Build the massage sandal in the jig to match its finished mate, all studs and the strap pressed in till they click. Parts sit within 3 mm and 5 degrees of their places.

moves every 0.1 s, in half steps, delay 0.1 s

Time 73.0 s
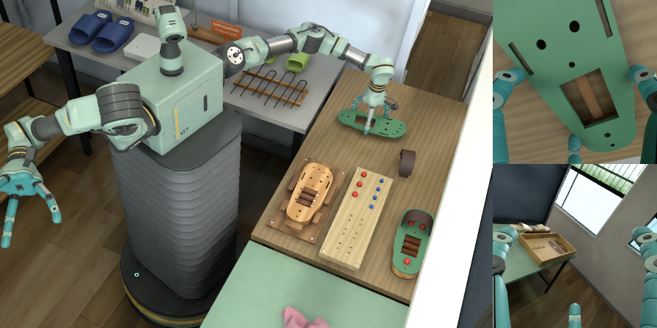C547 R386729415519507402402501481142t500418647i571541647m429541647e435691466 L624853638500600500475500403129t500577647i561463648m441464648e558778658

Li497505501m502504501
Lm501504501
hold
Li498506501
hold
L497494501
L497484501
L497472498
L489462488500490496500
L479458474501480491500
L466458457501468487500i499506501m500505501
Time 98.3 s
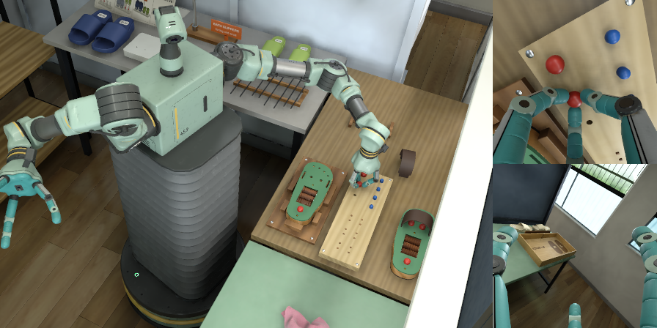C547 R386729415519507402402501480142t500418647i571541647m429541647e435692467 L604850553500600500594500466016t500516646i514492646m487492646e574785617

Lt500494498
hold
hold
L497488501
L497476501
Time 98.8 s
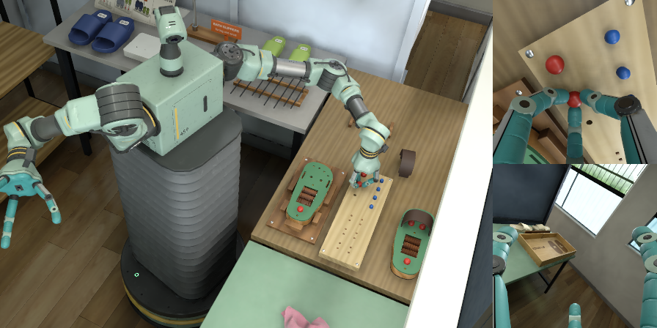C547 R386729415519507402402501480142t500418647i571541647m429541647e435691467 L604850553500600500594500466015t500516647i514491646m487493646e574785617

L497464501
L496456502499500497500
L485456505496500488500
L473458504491500477500
L459464504486500467500
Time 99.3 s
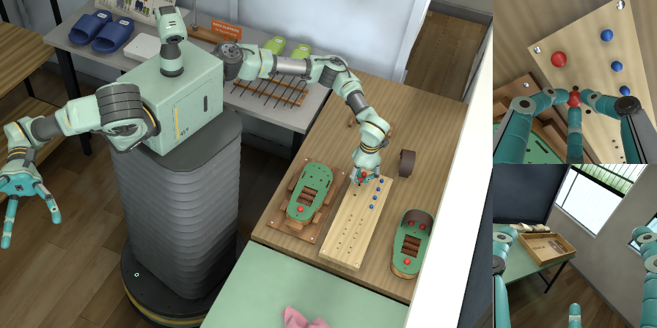C547 R386729415520507402402501480142t500418647i571541647m429541647e435691467 L603843553505600498594495466015t500516647i514491646m487492646e574782620

L449468505481500459500
L438474508479500458500i493505496
L429476507478500460500
L415478507480500468500
L401478505484502477500
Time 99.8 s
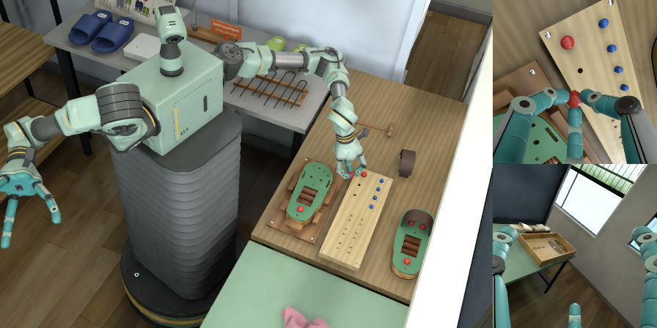C547 R386729415519507402402501481142t500418647i571541647m429541647e435692467 L590837554534593484588463469015t500516647i514492646m487492646e571783633

L396484506490502493500
L399488506498502511500
L410494506504502527500
L426498504509502537500
L438502503515502543500
